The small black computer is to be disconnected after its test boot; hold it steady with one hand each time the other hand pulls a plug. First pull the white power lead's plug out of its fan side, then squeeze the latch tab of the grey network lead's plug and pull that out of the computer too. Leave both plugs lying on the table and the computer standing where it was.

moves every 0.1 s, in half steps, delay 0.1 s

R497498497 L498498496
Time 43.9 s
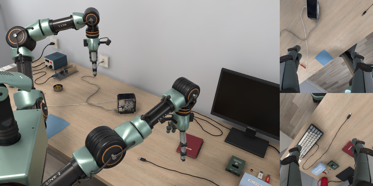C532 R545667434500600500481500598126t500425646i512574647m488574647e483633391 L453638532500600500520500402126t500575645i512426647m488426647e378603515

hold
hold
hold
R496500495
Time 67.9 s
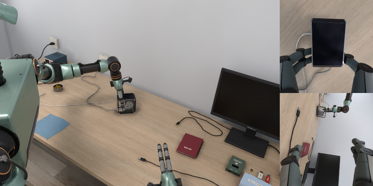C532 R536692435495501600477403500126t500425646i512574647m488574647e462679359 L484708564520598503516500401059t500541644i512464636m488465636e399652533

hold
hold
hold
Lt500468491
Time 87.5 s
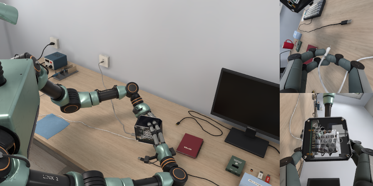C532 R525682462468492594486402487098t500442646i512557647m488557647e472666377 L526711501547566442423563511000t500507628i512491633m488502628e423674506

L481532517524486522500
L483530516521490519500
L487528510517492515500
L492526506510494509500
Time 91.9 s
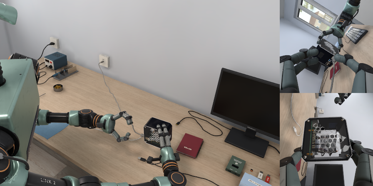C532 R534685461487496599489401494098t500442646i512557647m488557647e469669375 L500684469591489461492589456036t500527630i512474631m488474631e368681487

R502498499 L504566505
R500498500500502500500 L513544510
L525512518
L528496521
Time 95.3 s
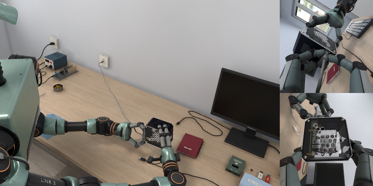C532 R535685461488496599490401495098t500442646i512557647m488557647e469670374 L519694470591489459491589456000t500510627i512490629m488498625e388689479

Lt500485490i500518490m500507497
Lm500506498
Li500519490
L494496500499500498500t500485490i500520489m500505497
L488496503498500496500
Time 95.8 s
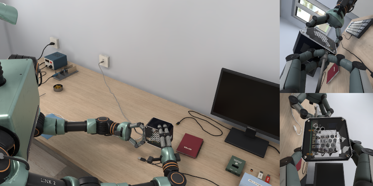C532 R535685461488496599490401495098t500442646i512557647m488557647e469670374 L519694470591489459491589456000t500509627i512490630m488500626e388689479

L487498505498500494500t500485490i500519489m500506496
L487498505497500493500t500488492i500517490m500504497
L486500503496500491500t500486490m500505496
L486500503494500492500t500485488i500519487m500507495
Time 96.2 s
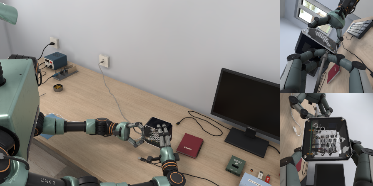C532 R534685461488495599491401494098t500442646i512557647m488557647e469670375 L517693471590485459494589454000t500509629i512490632m488501627e387689480

L486498503494502492500t500484487i500520486
L485498506496502491500t500482487i500521485m500509494
L489498505497500493500t500484488i500520486m500507495
L492496501498500494500t500487491i500518489m500505497
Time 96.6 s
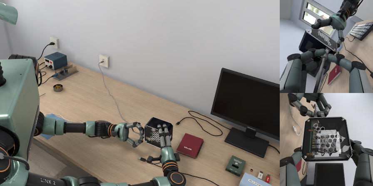C532 R535685461488496599490401494098t500442646i512557647m488557647e469670375 L515694472589478459499587451000t500509629i512490632m488501627e387689480

L492498501t500487492m500504497
hold
L496498500
hold
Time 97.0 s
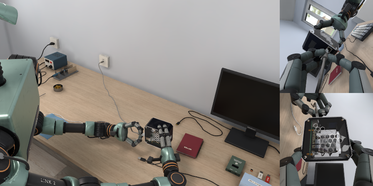C532 R535685461488496599490401495098t500442646i512557647m488557647e469670374 L514693473588475459501586450000t500509629i512490632m488501628e387689481

hold
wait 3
L497498499
L489502500502500504500
L478506505504500509500
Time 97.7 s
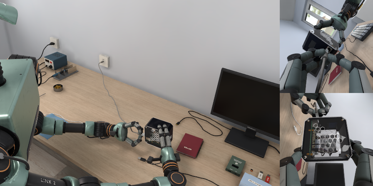C532 R535685461488496599490401495098t500442646i512557647m488557647e469670374 L514694473588476459501587450000t500509629i512490632m488501628e385688481

L467512509506500515500
L458516509509500522500
L460518503511498528500
L470520500513498531500
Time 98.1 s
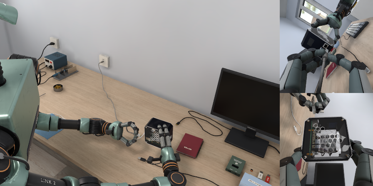C532 R535685461488496599490401495098t500442646i512557647m488557647e469670374 L508697475590488459491588454000t500509629i512490632m488501628e378685486

L477520497511500532500
L478520494512500534500
L480520493514500533500
L480520493514500533500
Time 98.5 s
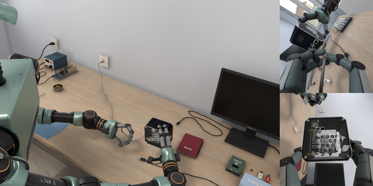C532 R535685461488496599490401495098t500442646i512557647m488557647e469670374 L502702475590513459470588462000t500509629i512490632m488501628e371681492

L480520493512498534500
L480520493513498536500
L480522493515500535500
L481522495515500535500
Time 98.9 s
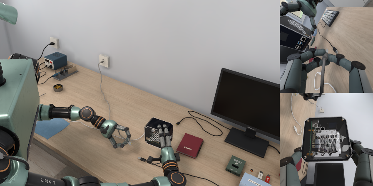C532 R535685461488496599490401495098t500442646i512557647m488557647e469670374 L498708474584540462449581471000t500509629i512490632m488501628e369679494

L481522495513498536500
L482522492513498536500
L482522492515500535500
L482520492514500533500t500488492i500518488
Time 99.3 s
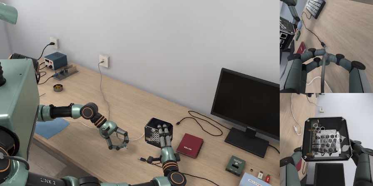C532 R535685461488496599490401495098t500442646i512557647m488557647e469670374 L493714473570564468429567478000t500509629i512490632m488501628e373682491

L484520493512500530500
L487522495510500524500
L490524496506500515500
L494520496502500506500
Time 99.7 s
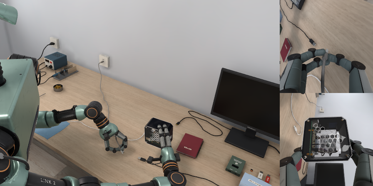C532 R535685461488496599490401495098t500442646i512557647m488557647e469670374 L490719473554580475416552484000t500509629i512490632m488501628e380687481

L497516497
L499510498
hold
hold
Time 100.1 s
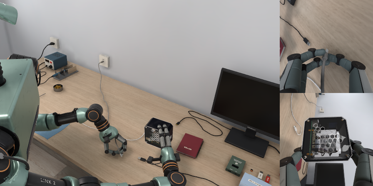C532 R535685461488496599490401495098t500442646i512557647m488557647e469670374 L489723472552582476415550484000t500509629i512490632m488501628e380688479

hold
L500496500t500493496i500511493m500502498
L503496501t500499500i500501500m500501500
L504496500t500501500i500499500m500499500
L504494498
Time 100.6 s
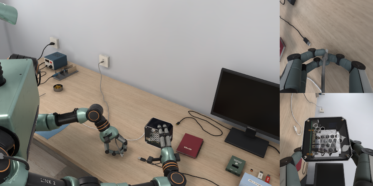C532 R535685461488496599490401495098t500442646i512557647m488557647e469670374 L490723473552582476415550484000t500509630i512490633m488501628e381688479

L504494498t500502499i500499499m500498499
L502492499t500500499i500500499m500499500
R497500499 L498490501t500508500i500493499m500487501
R499504498499502498500 L494484502t500504500i500496499m500486502
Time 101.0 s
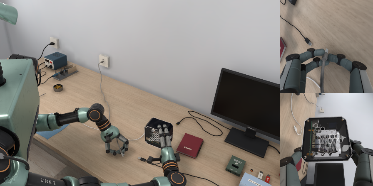C532 R535685461488496599490401495098t500442646i512557647m488557647e469670374 L491722473552582476415550484000t500511629i512488632m488500628e382688479

R501508497500502494500 L488476503t500512501i500488498m500480501
R500512496500504494500 L484470504t500503500i500495498m500484502
R500516496497504493500 L483466507498498501500t500510501i500488497m500478500
R501518497497504493500 L485462511496494502500t500504500i500494499m500485501
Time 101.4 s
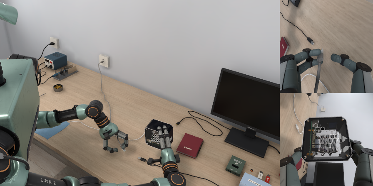C532 R535687461490497599487401496098t500442646i512557647m488557647e469670374 L489718474552582476415550484022t500520630i512478631m488482629e380687483

R503516497499506492500 L489458515494490502500t500511500i500487498m500481499
R501518497499506492500 L496458517491486504500t500505500i500493499m500488500
R501518497497504493500 L504460520487482505500t500510502i500488502m500484501
R503518497497504493500 L511462521485476506500t500504500i500494501m500492500
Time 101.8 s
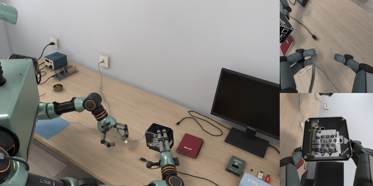C532 R536692460493500600481402499098t500442646i512557647m488557647e468670374 L487710477553582476415547476046t500528630i512466629m488464629e380683495

R503516497499504492500 L519462520484474504500t500507505i500491508m500490506
R501514497499504492500 L522462517483474505500t500504504i500495508m500493507
R501508497498504494500 L527464513482474508500t500506507i500498510m500496509
R498506496498502496500 L532468509482472508500t500504504i500501507m500499507
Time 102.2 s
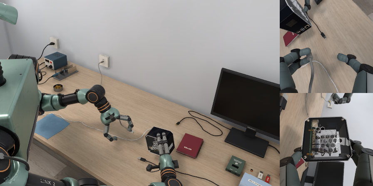C532 R537697460496502600475403501098t500442646i512557647m488557647e469670374 L491702482553581476420539455065t500536634i512454636m488453634e385679505

L538472504483472505500t500506507i500499510m500497510
L544472497483474505500t500503503i500500507m500500507
L548474491483476505500t500505506i500498507m500498508
L549478488483476505500i500499504m500499505
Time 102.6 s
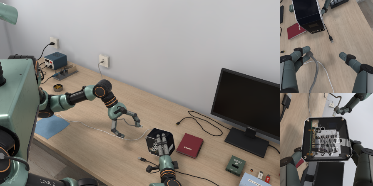C532 R537698460497503600473404503098t500442646i512557647m488557647e468671374 L500696483554581475430527434075t500542641i512451647m488450645e396682502

L547480489485478506500t500506503i500497502m500498503
L541482490487482505500t500507501i500496500m500497501
L532486489490486502500i500496499
L522490491492490501500i500497498m500499499
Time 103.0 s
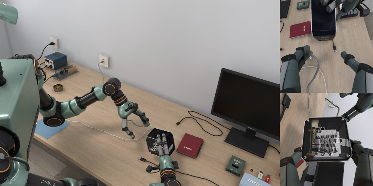C532 R537698460497503600473404503098t500442646i512557647m488557647e468671374 L511692481554580474440515421083t500548645i512449650m488447650e410685493

L511492495496494502500m500501499
Li500499498m500502498
Li500500498m500503498
Li500500498
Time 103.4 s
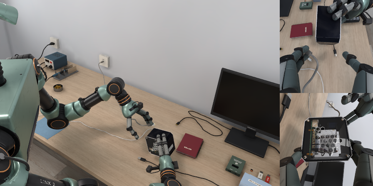C532 R537698460497503600473404503098t500442646i512557647m488557647e468671374 L514691480554580474444511418088t500551645i512447648m488446649e414685490

Lm500503499
Li500499499m500503499
Li500499499
hold
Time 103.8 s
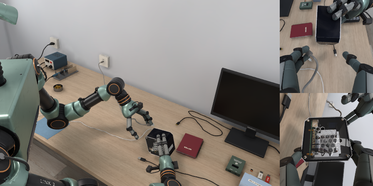C532 R537698460497503600473404503098t500442646i512557647m488557647e468671374 L514691480554580474444512418086t500552645i512448647m488449647e414685490

hold
L490504496499500498500i500499500m500502500
L480514493497498497500
L463528489493496494500
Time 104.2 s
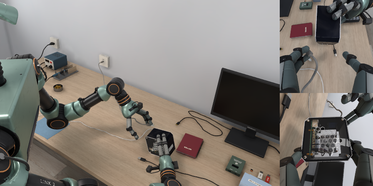C532 R537698460497503600473404503098t500442646i512557647m488557647e468671374 L513691480555580474444512418085t500552645i512449646m488449646e413685490

L445542486491494493500
L435550484490494491500
L432554483489494489500
L434554482487494490500
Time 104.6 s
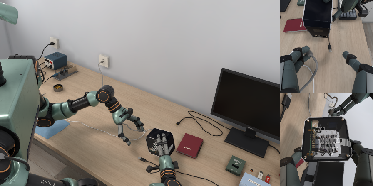C532 R537698460497503600473404503098t500442646i512557647m488557647e468671374 L503700477559575472448509415085t500552645i512449646m488450646e394685494

L435554484487494490500
L437552485490494491500i500499501m500502501
L439550484490494491500
L453542487491494493500
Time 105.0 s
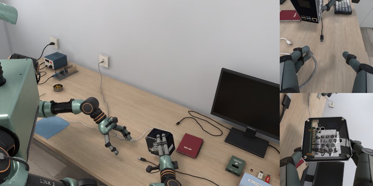C532 R537698460497503600473404503098t500442646i512557647m488557647e468671374 L489712474566568468453504412085t500552645i512449646m488450646e371679496

L473530492
L488522496499500498500
L497518497
L498516496
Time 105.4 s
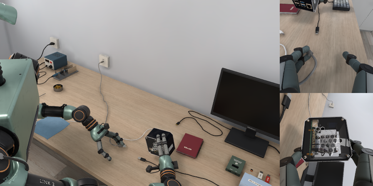C532 R537698460497503600473404503098t500442646i512557647m488557647e468671374 L482720473569564467455502411085t500552645i512449647m488450647e362676494

L499514498
L497510499i500499499
L497508499
Lm500501499
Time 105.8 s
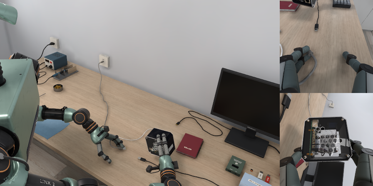C532 R537698460497503600473404503098t500442646i512557647m488557647e468671374 L482723472569564467455502411085t500552645i512449647m488450647e363678491

L497504499
hold
Lt500499500i500501500m500503500
Lt500491497i500510497m500510495
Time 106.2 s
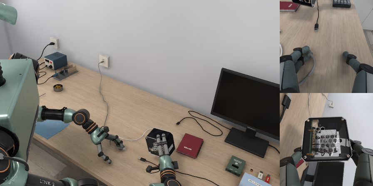C532 R537698460497503600473404503098t500442646i512557647m488557647e468671374 L482723472569564467455503411085t500552645i512449646m488450646e362678491

L497502499t500488493i500513493m500514490
Lt500490493i500513490m500510494
Lt500493492i500506494m500506494
Lt500496494i500504493m500504495
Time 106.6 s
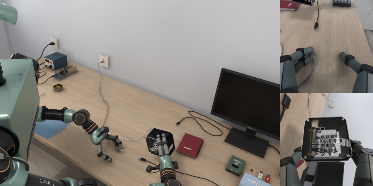C532 R537698460497503600473404503098t500442646i512557647m488557647e468671374 L482724472569564467455502411061t500541640i512462640m488462639e363678490

Lt500497496
hold
Lt500499499i500499500m500499500
Lt500500503i500502499m500502499
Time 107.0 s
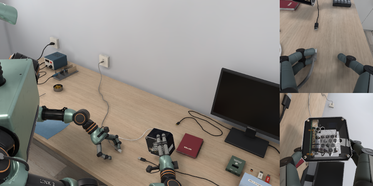C532 R537698460497503600473404503098t500442646i512557647m488557647e468671374 L482724472569564467455502411053t500536634i512466633m488466634e363678491

Lt500497502i500504499m500504499
Lt500501500i500500499m500500499
Lt500500497i500498500m500499500
hold
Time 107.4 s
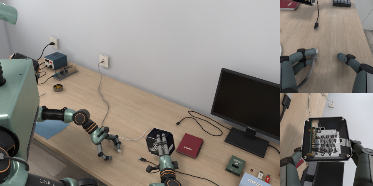C532 R537698460497503600473404503098t500442646i512557647m488557647e468671374 L482724472569564467455502411049t500535635i512468633m488468633e363678491

Li500498501m500498501
hold
Lm500499500
hold
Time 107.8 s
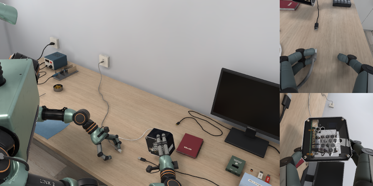C532 R537698460497503600473404503098t500442646i512557647m488557647e468671374 L482724472569564467455502411053t500535632i512466633m488465634e363678491

hold
hold
L499504498m500501500
L499510498
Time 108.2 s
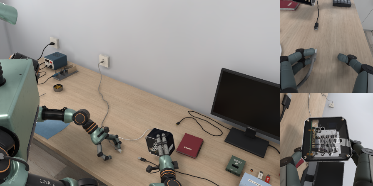C532 R537698460497503600473404503098t500442646i512557647m488557647e468671374 L482724472569564467455502411053t500535632i512465634m488465633e363678491

L499510498
L497508499t500497497i500503497m500504497
L497508497t500498499i500502499m500502500
Lt500496499i500504500m500504500
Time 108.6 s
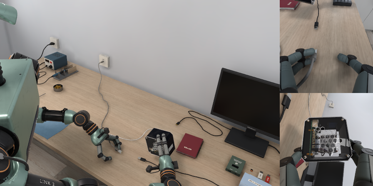C532 R537698460497503600473404503098t500442646i512557647m488557647e468671374 L482725472569564467455503411051t500535632i512466633m488466632e363678489

Lt500495499i500504500m500506500
L494506496t500496499i500503499m500505500
Lt500497499i500503499m500505499
Lt500500499i500502498
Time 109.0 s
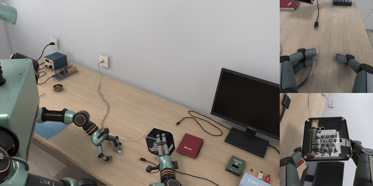C532 R537698460497503600473404503098t500442646i512557647m488557647e468671374 L482726472569564467455503411044t500530630i512470632m488468631e363679489

Lm500505499
L494504496t500498500i500504499
Li500503500m500505500
L494504496t500496500i500505500m500505500
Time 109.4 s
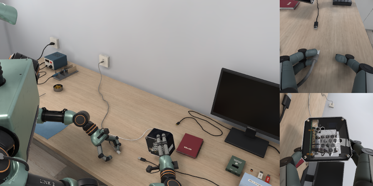C532 R537698460497503600473404503098t500442646i512557647m488557647e468671374 L482726472569564467455503411041t500529629i512472630m488470630e363679489

L495504493t500497500
Lt500497500i500505500m500505500
hold
L494504496t500503500m500504500
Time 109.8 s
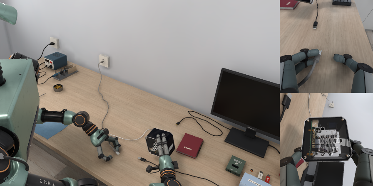C532 R537698460497503600473404503098t500442646i512557647m488557647e468671374 L482726472569564467455503411033t500525629i512476630m488473630e362679488

Lm500504501
Lt500503500m500504500
Lt500499500m500500501
Lt500496499i500502500m500502500
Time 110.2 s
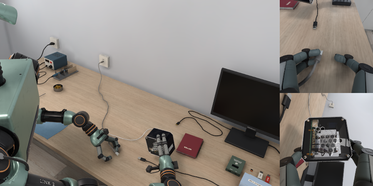C532 R537698460497503600473404503098t500442646i512557647m488557647e468671374 L482726471569564467455503411033t500527629i512479630m488475630e362679488

Lt500493498i500504499m500503499
Lt500494498m500504499
Lm500504499
Lt500497499m500504499
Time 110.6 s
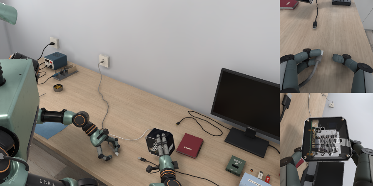C532 R537698460497503600473404503098t500442646i512557647m488557647e468671374 L482726471569564467455503411026t500522628i512481630m488476630e362679488

Lt500498500
Lt500498500m500504500
Lt500503502i500496502m500501502
Li500495502
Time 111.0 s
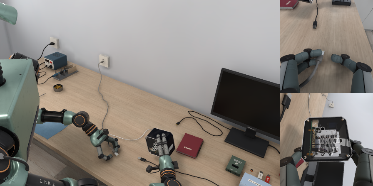C532 R537698460497503600473404503098t500442646i512557647m488557647e468671374 L482726471569564467455503411021t500519628i512483629m488479629e362679488

Li500495502
Li500496501m500500502
Lm500500502
hold
